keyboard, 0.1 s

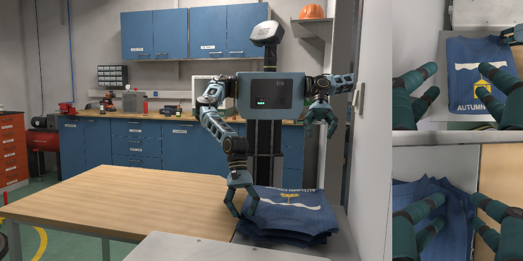R 152 427 998, 8 91 -41, -95 19 24, 31, tips 18 -24 131, 19 24 131, -19 25 131, -19 -27 131. L 448 193 1167, -23 68 -69, -95 0 32, 50, tips 19 33 131, 19 -33 131, -19 -33 131, -19 33 131. Base. Camera 493, 0 16 99, 100 0 0

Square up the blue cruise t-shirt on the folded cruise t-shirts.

R> d1 l1 x11 thumb 0 2 0 index 0 -2 0 middle 0 -2 0 ring 0 1 0
